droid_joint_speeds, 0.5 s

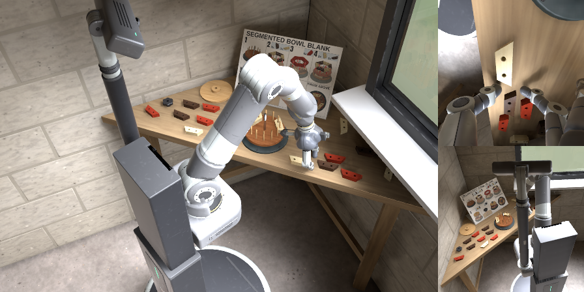R joints 21 27 26 123 -53 38 -2, 542 -38 26, 14 -17 -97, 86 50 3, 37, tips 0 -31 176, 30 124 157, 0 29 178, -30 125 157. Torso joints 741. Base. Camera -348 -732 1355, 37 55 -75, 79 -61 -6

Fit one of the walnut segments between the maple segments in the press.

[0.10, 0.07, -0.02, -0.11, 0.02, 0.02, -0.17, 0.76, 0.000, 0.000, 0.000, 0.000, 0.000, 0.000, 0.000, 0.000, 0.000, 0.000, 0.000, 0.000, 0.000, 0.000, 0.000, 0.000]
